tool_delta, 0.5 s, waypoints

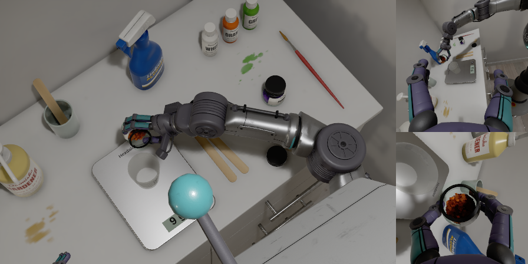R -141 1071 400, -79 62 4, -60 -78 19, 42, tips 0 -29 96, 8 23 97, -8 25 97. L -185 893 103, 58 39 71, 57 43 -70, 83, tips 0 50 96, 8 -49 97, -8 -49 97. Camera 1211, -2 94 35, 100 2 0

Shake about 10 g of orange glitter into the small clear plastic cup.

R512503510500501481485t500516498i500489498m500487498 L500500500
